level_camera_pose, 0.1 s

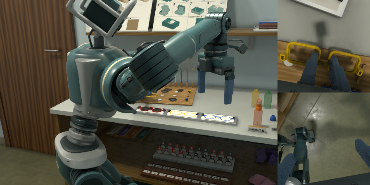R 214 278 802, 0 100 0, 42 0 -91, 110. L 15 504 1518, 0 100 0, -95 0 30, 22. Base. Camera 1365, -1 31 95, 100 5 0
R554570451500600500542500409110 L504626629500600500405500530022 B500500500

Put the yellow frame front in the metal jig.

R554569451 L513626620500600500405500532018
